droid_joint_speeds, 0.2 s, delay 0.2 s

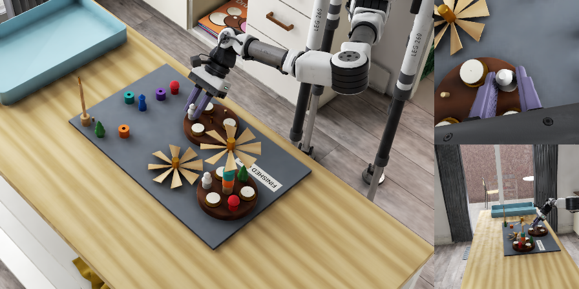R joints -8 100 101 123 130 79 -99, 628 -376 61, 61 -27 -75, -41 -91 0, 25. Torso joints 641. Base. Camera 1879 129 1400, -64 -22 -74, -36 93 3

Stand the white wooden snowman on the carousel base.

[0.00, 0.00, 0.00, 0.00, 0.00, 0.00, 0.00, 0.68, 0.000, 0.000, 0.000, 0.00]
